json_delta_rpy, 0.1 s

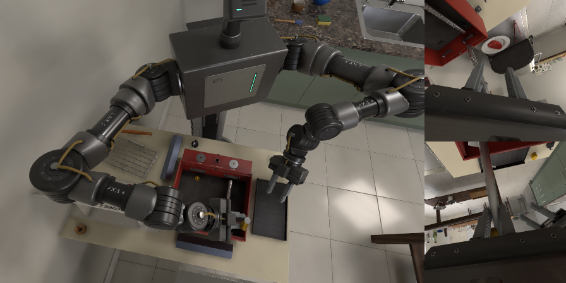R 553 -115 328, 21 71 -67, -93 35 8, 18. L 512 29 327, 57 -48 -67, 82 37 43, 41. Base. Camera 576 -252 1027, -40 18 -90, 31 95 5

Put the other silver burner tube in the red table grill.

{"right": {"position": {"x": 0.6, "y": 8.5, "z": 1.4}, "rotation": {"roll": 4.4, "pitch": -1.8, "yaw": -0.9}, "grip": 0.00}, "left": {"position": {"x": 0.6, "y": -9.3, "z": -0.5}, "rotation": {"roll": -3.0, "pitch": 1.6, "yaw": 3.1}}}
